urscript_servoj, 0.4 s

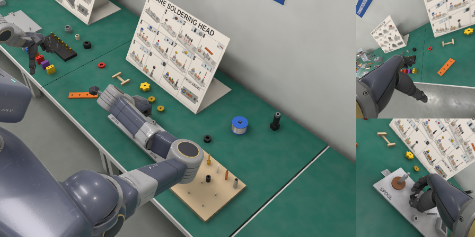R joints 5 70 -84 80 34 -82 75, 541 55 32, 0 -1 -100, 100 1 0, 23, tips 15 28 124, 24 65 126, 6 66 125, -10 40 65, -22 39 59. L joints 76 76 -60 104 61 -90 31, 477 397 193, 0 0 -100, -97 -26 0, 96, tips 15 12 123, 21 -106 124, 4 -106 125, -13 -107 122, -28 -104 102. Torso joints 504. Base. Camera -175 -587 1097, 56 37 -74, 54 -84 0
servoj([0.0817, 1.2292, -1.4651, 1.3943, 0.5934, -1.4365, 1.3086]) # right
rq_move(195) # right
set_thumb([0.015, 0.028, 0.124]) # right
set_index([0.024, 0.065, 0.126]) # right
set_middle([0.006, 0.066, 0.125]) # right
set_ring([-0.010, 0.040, 0.065]) # right
set_little([-0.022, 0.039, 0.059]) # right
servoj([1.3315, 1.3234, -1.0530, 1.8191, 1.0605, -1.5751, 0.5381]) # left
rq_move(0) # left
set_thumb([0.015, 0.012, 0.123]) # left
set_index([0.021, -0.106, 0.124]) # left
set_middle([0.004, -0.106, 0.125]) # left
set_ring([-0.013, -0.107, 0.122]) # left
set_little([-0.028, -0.104, 0.102]) # left
set_torso([0.504])
set_base([0.000, 0.000, 0.0000])

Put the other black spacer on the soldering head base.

servoj([0.1367, 1.2920, -1.4015, 1.4855, 0.6593, -1.5134, 1.2475]) # right
set_middle([0.006, 0.065, 0.125]) # right
set_ring([-0.010, 0.041, 0.066]) # right
set_little([-0.021, 0.039, 0.059]) # right
servoj([1.3316, 1.3217, -1.0549, 1.8209, 1.0583, -1.5743, 0.5393]) # left
set_torso([0.505])
set_base([0.000, 0.000, 0.0001])
